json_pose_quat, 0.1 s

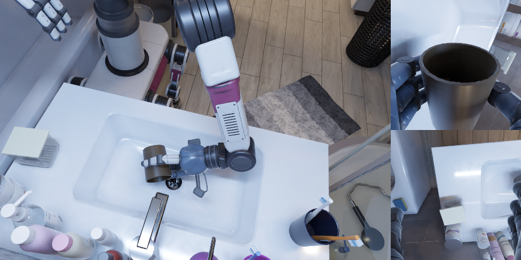R 457 58 1116, 0 0 -100, 0 100 0, 126, tips 0 -75 145, 23 74 147, 0 74 147, -23 74 147. L 572 330 799, 24 -89 -38, 27 -31 91, 57, tips 0 40 145, 23 -36 146, 0 -35 147, -23 -34 147. Camera 801 463 1466, -48 -7 -87, -24 97 5
{"right": {"position": [0.457, 0.058, 1.116], "rotation": [0.000, 0.000, 1.000, 0.000], "gripper": 0.126, "thumb": [0.000, -0.075, 0.145], "index": [0.023, 0.074, 0.147], "middle": [0.000, 0.074, 0.147], "ring": [-0.023, 0.074, 0.147]}, "left": {"position": [0.572, 0.330, 0.799], "rotation": [0.558, 0.809, 0.184, 0.021], "gripper": 0.057, "thumb": [0.000, 0.040, 0.145], "index": [0.023, -0.036, 0.146], "middle": [0.000, -0.035, 0.147], "ring": [-0.023, -0.034, 0.147]}}

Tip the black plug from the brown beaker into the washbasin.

{"right": {"position": [0.457, 0.058, 1.117]}, "left": {"rotation": [0.552, 0.749, 0.353, -0.096], "gripper": 0.042, "thumb": [0.000, 0.027, 0.143], "index": [0.023, -0.030, 0.146], "middle": [0.000, -0.025, 0.146], "ring": [-0.023, -0.026, 0.146]}}
